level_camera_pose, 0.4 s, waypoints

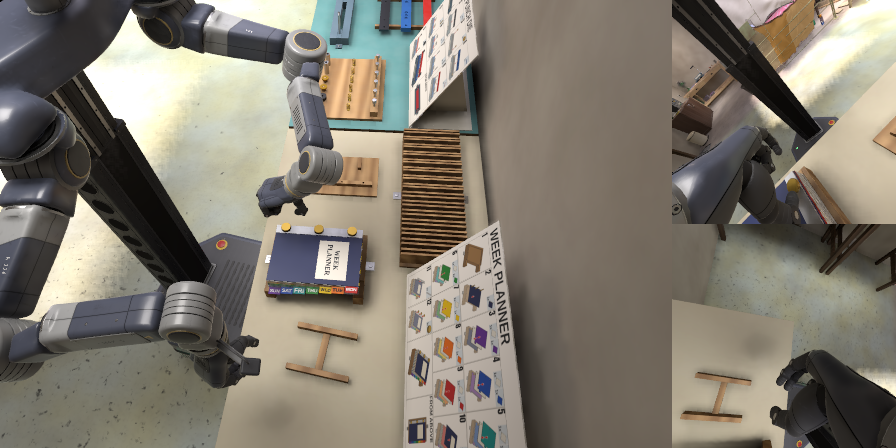R -196 770 226, 34 82 46, -48 57 -66, 29, tips 14 25 124, 23 68 126, 7 69 125, -10 40 66, -22 39 59. L -160 813 576, 0 100 0, 95 0 -30, 36, tips 15 -12 114, 15 -82 116, 6 -43 74, -10 -40 66, -21 -39 59. Base. Camera 956, -4 84 55, 100 5 0
R451693307534582546452557434029t500500500i500500500m500500500r500500500l500500500 L460703394500600500595500470036t500500500i500500500m500500500r500500500l500500500 B500500500

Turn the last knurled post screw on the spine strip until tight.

R451692307534582546452557434029r500500499 L462695411500600500600500499040t500503503i500497503
